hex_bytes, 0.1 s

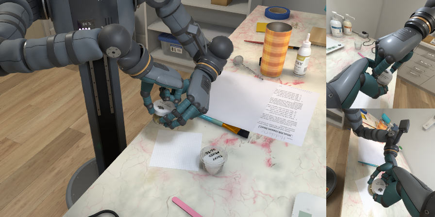R -10 462 644, -1 100 0, 89 1 45, 27, tips 17 20 124, 13 79 124, 6 44 65, -10 40 58, -21 40 53. L -6 486 646, -79 60 -14, -18 0 98, 42, tips 15 -18 124, 24 -75 125, 7 -75 125, -10 -42 56, -22 -41 51. Camera 594, -1 59 81, 100 2 0

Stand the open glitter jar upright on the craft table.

7FB8007EF81080B5B3DE67F87E480D7F281780D80080D8018018027F1800800800800800800800800800B9980E7F8802800800800800800800800800800800800800
